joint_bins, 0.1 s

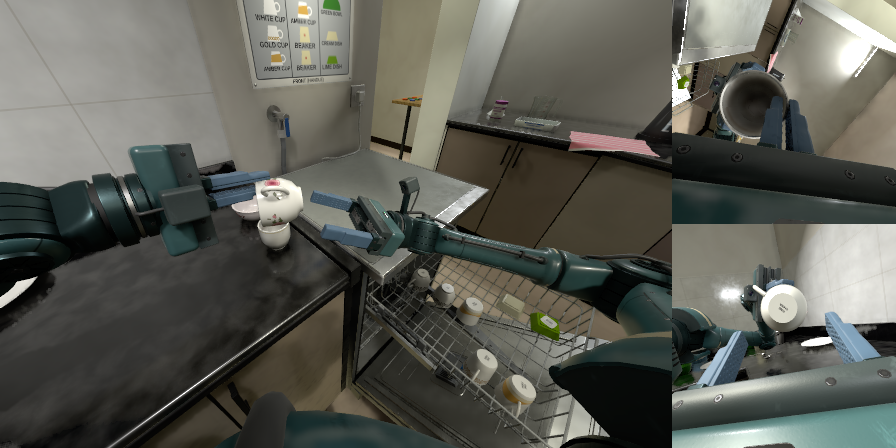R joints 52 59 -66 113 15 45 62, 400 -73 1028, 0 91 41, 100 0 0, 88. L joints 61 47 -44 136 61 -43 130, 407 12 1088, 48 -86 -13, 26 0 97, 6. Torso joints 283. Base. Head -14 37. Camera 114 -21 1226, 78 -19 -60, -24 -97 0

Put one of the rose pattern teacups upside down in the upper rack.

130 124 128 130 128 122 128 205 128 128 128 128 128 128 128 11 128 128 128 128 128 128
